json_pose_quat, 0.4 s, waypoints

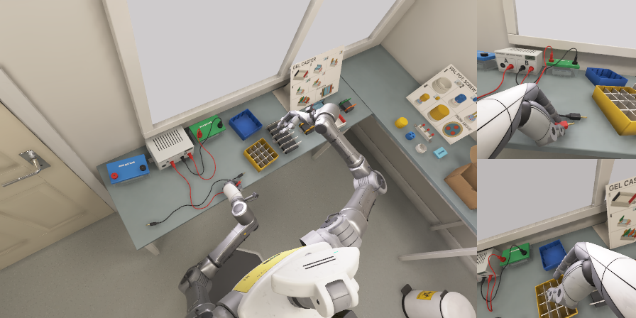R 556 -463 1022, 0 72 -70, 82 -39 -41, 10, tips 16 32 134, 16 69 135, 7 47 80, -11 43 71. L 473 -207 805, 20 -61 -77, -95 -31 0, 0, tips 17 -39 134, 17 -61 135, 7 -47 73, -11 -43 65. Base. Camera 238 218 2029, 25 -37 -89, -54 -82 18
{"right": {"position": [0.556, -0.463, 1.022], "rotation": [0.345, -0.816, -0.429, -0.179], "gripper": 0.010, "thumb": [0.016, 0.032, 0.134], "index": [0.016, 0.069, 0.135], "middle": [0.007, 0.047, 0.080], "ring": [-0.011, 0.043, 0.071]}, "left": {"position": [0.473, -0.207, 0.805], "rotation": [0.201, 0.760, -0.553, 0.276], "gripper": 0.000, "thumb": [0.017, -0.039, 0.134], "index": [0.017, -0.061, 0.135], "middle": [0.007, -0.047, 0.073], "ring": [-0.011, -0.043, 0.065]}, "base": [0.000, 0.000, 0.000]}

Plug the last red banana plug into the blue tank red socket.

{"right": {"gripper": 0.009, "thumb": [0.015, 0.032, 0.134]}, "left": {"position": [0.503, -0.158, 0.863], "rotation": [0.133, 0.721, -0.630, 0.255], "thumb": [0.021, -0.076, 0.115], "index": [0.025, -0.025, 0.114], "middle": [0.007, -0.047, 0.069], "ring": [-0.011, -0.045, 0.061]}}
